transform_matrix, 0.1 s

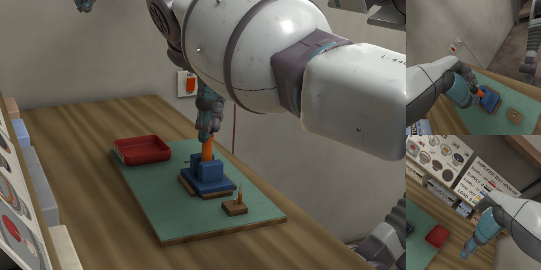R 535 -450 315, 0 0 -100, 100 0 0, 119, tips 21 -14 152, 30 130 154, 6 130 155. L 491 -203 127, 1 -1 -100, 66 75 0, 30, tips 21 -33 153, 34 -83 154, 9 -83 154. Camera 963 510 451, -51 -78 -37, -84 54 2
right matrix: 0.000 1.000 0.000 0.535 1.000 0.000 -0.001 -0.450 -0.001 0.000 -1.000 0.315; gripper: 0.119; thumb: 0.021 -0.014 0.152; index: 0.030 0.130 0.154; middle: 0.006 0.130 0.155
left matrix: -0.750 0.661 0.008 0.491 0.661 0.751 -0.006 -0.203 -0.010 0.001 -1.000 0.127; gripper: 0.030; thumb: 0.021 -0.033 0.153; index: 0.034 -0.083 0.154; middle: 0.009 -0.083 0.154

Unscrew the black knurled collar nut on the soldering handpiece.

right matrix: 0.000 1.000 0.000 0.535 1.000 0.000 0.000 -0.450 0.000 0.000 -1.000 0.315
left matrix: -0.522 0.853 0.000 0.491 0.853 0.522 -0.001 -0.204 -0.001 -0.001 -1.000 0.126; gripper: 0.026; thumb: 0.021 -0.035 0.153; index: 0.034 -0.080 0.154; middle: 0.009 -0.080 0.154
